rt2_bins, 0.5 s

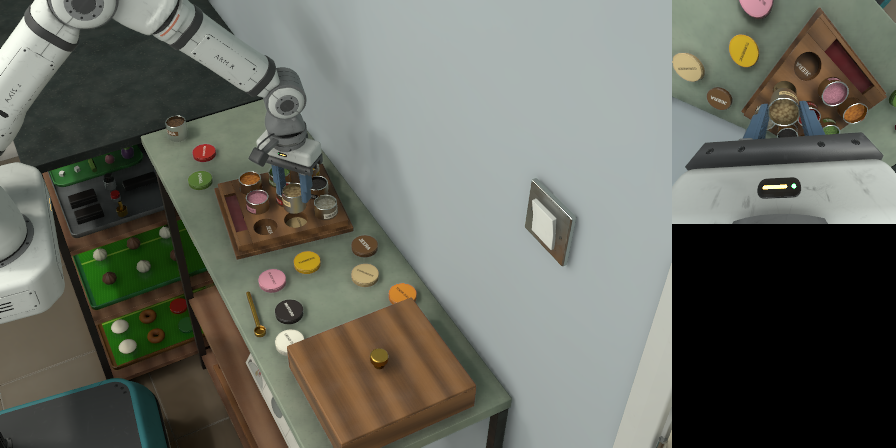R 616 -62 99, 1 0 -100, -68 73 -1, 43. Base. Camera 319 -1281 1186, 22 70 -68, 94 -33 -4

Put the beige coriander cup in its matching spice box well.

0 128 128 92 128 128 128 180 128 128 128
